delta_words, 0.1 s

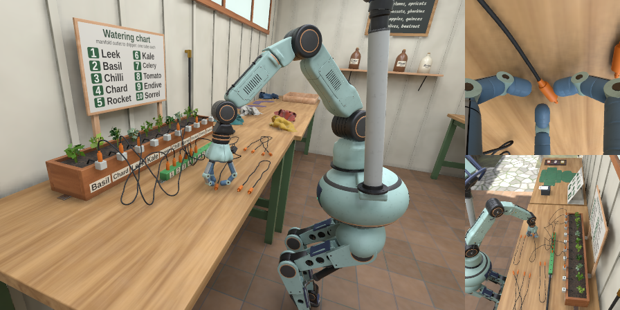R -36 406 789, -7 99 -13, 44 -9 -90, 28, tips 0 -22 133, 19 11 133, -19 11 133. Base. Camera 418, 2 35 94, 100 -6 0

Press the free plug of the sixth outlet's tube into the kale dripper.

R down 14 tipleft 1 open 1t500500500i501500500m499500500 B500500500
